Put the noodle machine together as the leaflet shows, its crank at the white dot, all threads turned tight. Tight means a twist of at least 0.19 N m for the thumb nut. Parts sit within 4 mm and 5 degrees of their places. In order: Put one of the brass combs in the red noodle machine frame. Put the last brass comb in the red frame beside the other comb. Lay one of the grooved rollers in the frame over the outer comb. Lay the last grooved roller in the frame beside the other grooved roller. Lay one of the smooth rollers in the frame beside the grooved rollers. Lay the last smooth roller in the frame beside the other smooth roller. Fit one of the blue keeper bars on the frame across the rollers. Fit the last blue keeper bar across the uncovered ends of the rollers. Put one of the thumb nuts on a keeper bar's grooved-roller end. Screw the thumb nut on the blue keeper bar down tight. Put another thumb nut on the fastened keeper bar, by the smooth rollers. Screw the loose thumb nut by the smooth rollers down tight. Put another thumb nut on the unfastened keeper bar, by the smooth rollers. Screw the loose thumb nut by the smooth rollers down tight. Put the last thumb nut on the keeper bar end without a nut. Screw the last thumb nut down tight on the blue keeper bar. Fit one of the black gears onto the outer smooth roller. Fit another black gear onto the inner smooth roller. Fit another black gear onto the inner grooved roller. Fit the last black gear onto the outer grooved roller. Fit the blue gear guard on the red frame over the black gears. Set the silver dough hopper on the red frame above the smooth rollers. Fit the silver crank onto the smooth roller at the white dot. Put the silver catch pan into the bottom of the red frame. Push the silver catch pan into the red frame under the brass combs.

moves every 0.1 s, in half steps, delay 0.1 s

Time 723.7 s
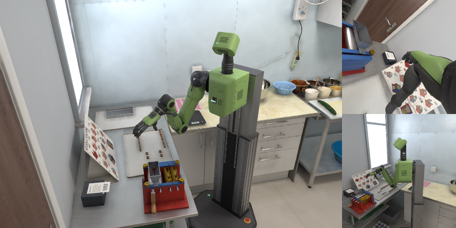C530 R455721589465594507431480430096t515471612i521623613m504623614r488624611e507741638

B500500415
B500500414
B500500413
B500500412
B500500412
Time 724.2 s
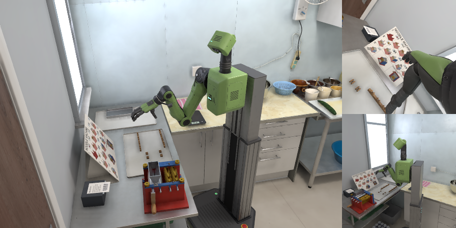C530 R451721631470594518412480456096t515471612i521623613m504623614r488624611e515741662

B500500412
B500500412
B500500411
B500500412
B500500413
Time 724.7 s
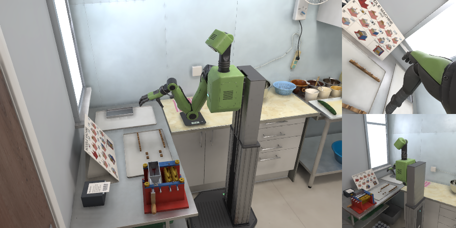C530 R461721674477594527403480487096t515471612i521623613m504623614r488624611e532741681

B500500414
B500500415
B500500416
B500500417
B500500419
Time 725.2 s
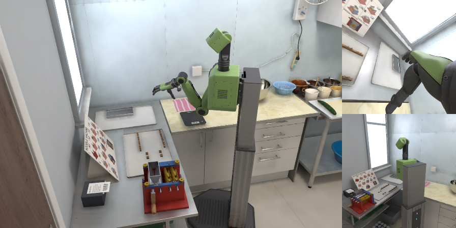C530 R483721709486594533404480518096t515471612i521623613m504623614r488624611e553741694

B500500421
B500500423
B500500426
B500500428
B500500431
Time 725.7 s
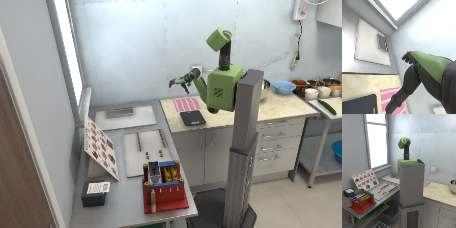C530 R512721733496594535413480545096t515471612i521623613m504623614r488624611e574741699

B500500433
B500500436
B500500439
B500500443
B500500446
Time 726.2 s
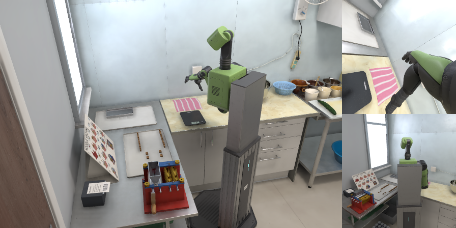C530 R540721747505594535426480564096t515471612i521623613m504623614r488624611e592741699

B500500449
B500500453
B500500457
R497500500 B500500461
B500500465
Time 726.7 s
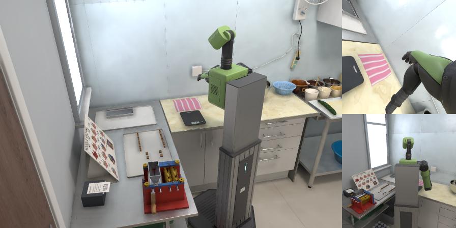C530 R562721752510594534438480576096t515471612i521623613m504623614r488624611e605741696

B500500469
B500500473
B500500477
B500500482
B500500486
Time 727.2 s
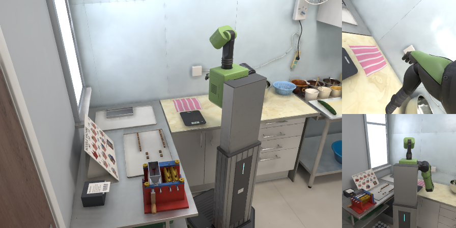C530 R574721754514594532446480581096t515471612i521623613m504623614r488624611e612741694

B500500490
B500500494
B500500499
B501500505
B502500513
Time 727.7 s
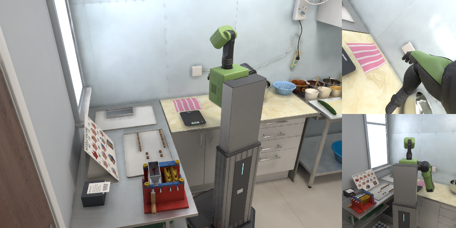C530 R577721754514594532447480582096t515471612i521623613m504623614r488624611e613741693

R497500500 B503500522
B504500529
R497500500500500500500 B505500536
B507500542
B508500548
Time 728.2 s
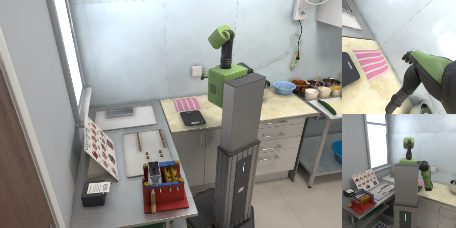C530 R560721754510594534438480576096t515470612i521623613m504623614r488624611e603741698

R497500500 B508500554
B509501560
B510501565
B511501569
R497500500 B511501573
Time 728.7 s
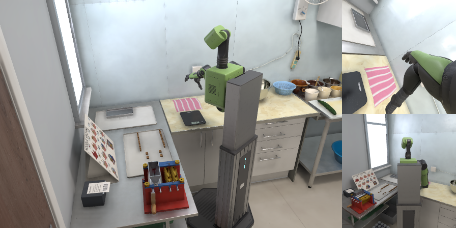C530 R527721750502594535422480559096t515470612i521623613m504623614r488624611e582741705

B512501577
B512501579
B513501582
B513501584
B513501584
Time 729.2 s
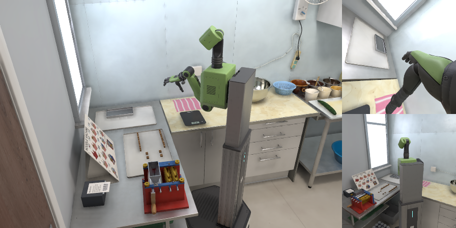C530 R488721733492594534408480533096t515470612i521623613m504623614r488624611e553741707

B513501584
B513501583
B512501583
B512501580
B512501578
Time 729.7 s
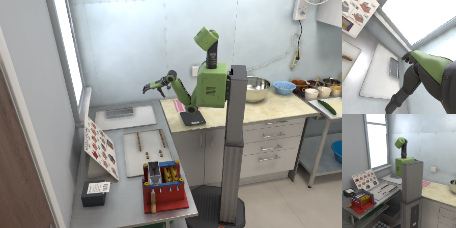C530 R454721704482594530402480503096t515470612i521623613m504623614r488624611e525741700

B512501574
B511501571
B510501566
B509501561
B509501555
